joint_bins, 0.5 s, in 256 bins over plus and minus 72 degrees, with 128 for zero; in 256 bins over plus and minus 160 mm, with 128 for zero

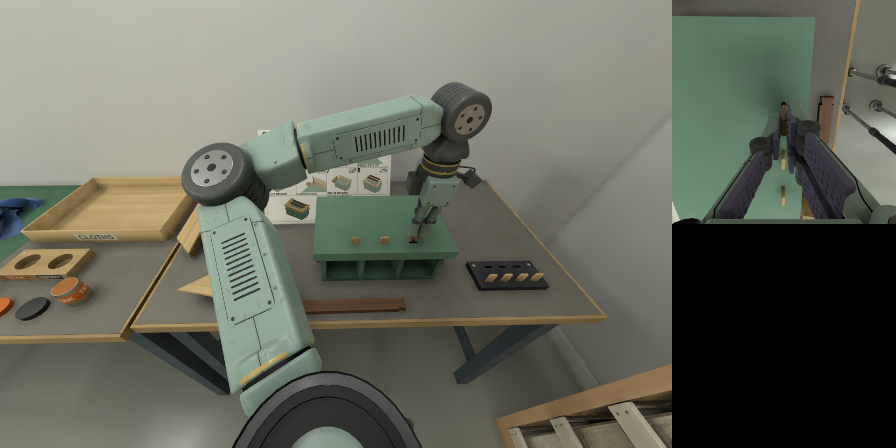R joints -28 107 72 109 67 100 7, 595 -222 984, 0 0 -100, -100 6 0, 5. Torso joints 616. Base. Camera 238 -7 1350, 72 -6 -69, -8 -100 0

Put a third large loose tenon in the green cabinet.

128 127 130 130 130 126 128 0 128 128 128 128
